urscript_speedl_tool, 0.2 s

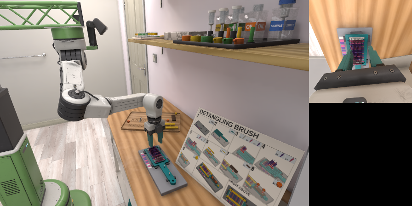R -15 536 758, 0 100 0, 84 0 54, 47. Base. Camera 620, -1 38 92, 100 4 0

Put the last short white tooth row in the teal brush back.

speedl(in_tool([0.229, 0.081, -0.001, 0.00, -0.01, -0.53]), a=5)
rq_move(118)
set_base([0.000, 0.000, 0.00])
